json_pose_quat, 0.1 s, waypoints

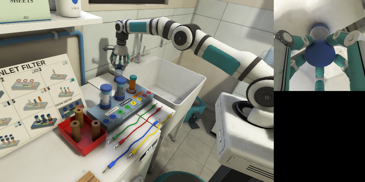R 748 -301 118, 0 0 -100, -23 -97 0, 52, tips 0 -33 147, 32 -11 147, 20 28 147, -19 28 147, -31 -10 147. Base. Camera 350 576 599, 23 -79 -57, -92 -36 14
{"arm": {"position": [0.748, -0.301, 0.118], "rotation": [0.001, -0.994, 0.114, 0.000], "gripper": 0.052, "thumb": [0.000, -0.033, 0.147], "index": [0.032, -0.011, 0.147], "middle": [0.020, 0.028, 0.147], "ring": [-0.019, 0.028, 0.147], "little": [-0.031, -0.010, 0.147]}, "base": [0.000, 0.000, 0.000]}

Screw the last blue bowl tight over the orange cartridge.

{"arm": {"position": [0.746, -0.300, 0.125], "rotation": [0.002, -0.994, 0.114, 0.000], "gripper": 0.035, "thumb": [0.000, -0.018, 0.140], "index": [0.010, -0.003, 0.136], "middle": [0.006, 0.008, 0.136], "ring": [-0.006, 0.009, 0.136], "little": [-0.010, -0.004, 0.136]}, "base": [0.001, 0.001, 0.000]}
